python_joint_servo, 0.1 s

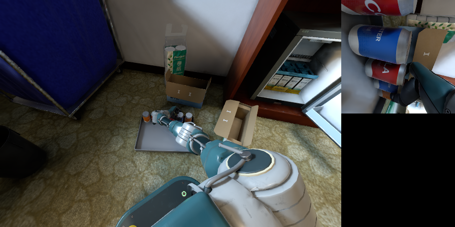R joints 38 14 -38 32 -29 -77 47, 554 -400 74, -46 -67 -57, 83 -56 0, 45, tips 15 18 124, 24 79 125, 6 77 125, -10 40 61, -21 40 55. Torso joints 115. Base. Head -32 52. Camera 116 -42 829, 52 -32 -79, -53 -85 0
arm.servo_j([0.659, 0.250, -0.661, 0.556, -0.512, -1.337, 0.819])
arm.gripper.move(0.045)
arm.move_thumb(0.015, 0.018, 0.124)
arm.move_index(0.024, 0.079, 0.125)
arm.move_middle(0.006, 0.077, 0.125)
arm.move_ring(-0.010, 0.040, 0.061)
arm.move_little(-0.021, 0.040, 0.055)
torso.move(0.115)
base.move(0.000, 0.000, 0.000)
head.move(-0.558, 0.907)

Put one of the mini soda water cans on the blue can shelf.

arm.servo_j([0.649, 0.261, -0.657, 0.594, -0.508, -1.356, 0.804])
arm.gripper.move(0.031)
arm.move_thumb(0.016, 0.034, 0.122)
arm.move_index(0.023, 0.069, 0.124)
arm.move_middle(0.006, 0.070, 0.124)
arm.move_ring(-0.010, 0.041, 0.058)
arm.move_little(-0.021, 0.041, 0.053)
head.move(-0.556, 0.906)
